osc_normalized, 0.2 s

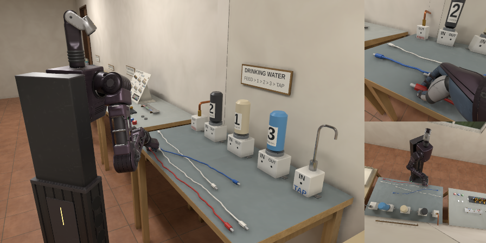R 376 -155 12, 37 38 -85, 72 -70 0, 3, tips 14 27 104, 14 49 105, 5 37 60, -8 34 53, -18 33 48. Base. Camera -881 -739 636, 90 28 -32, 30 -96 -1

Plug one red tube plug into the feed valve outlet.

[-0.002, -0.001, 0.008, 0.000, 0.000, 0.000, 1.00, 0.000, 0.000, 0.000, 0.000, 0.000, 0.000, 0.000, 0.001, -0.014, 0.000, 0.000, -0.008, -0.002, 0.000, -0.010, 0.000, 0.000, 0.000]
